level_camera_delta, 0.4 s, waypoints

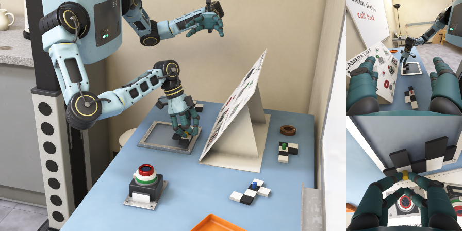R 65 713 1317, 37 91 -17, 52 -5 85, 7, tips 19 -9 130, 19 14 131, -19 5 130, -19 -5 130. L 127 474 1702, -25 11 -96, -96 11 26, 112, tips 19 66 131, 19 -66 131, -19 -66 131, -19 66 131. Base. Camera 1568, 1 44 90, 100 -1 0

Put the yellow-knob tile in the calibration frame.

R499504501500500500493t500516492i500472485m500476485r500524485 L500500500500500500500
